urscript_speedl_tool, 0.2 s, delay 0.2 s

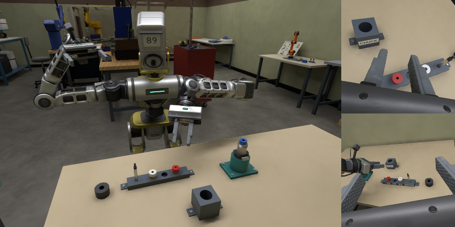R -293 119 720, 60 22 -77, -80 3 -61, 110. L 35 340 528, -16 58 -80, -98 1 20, 34. Base. Camera 484, 0 42 91, 100 0 0

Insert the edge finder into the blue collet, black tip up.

speedl(in_tool([0.000, 0.000, 0.000, 0.00, 0.00, 0.00]), a=5) # right
rq_move(0) # right
speedl(in_tool([0.027, 0.203, 0.097, -0.10, 0.00, 0.08]), a=5) # left
rq_move(177) # left
set_base([0.000, 0.000, 0.00])
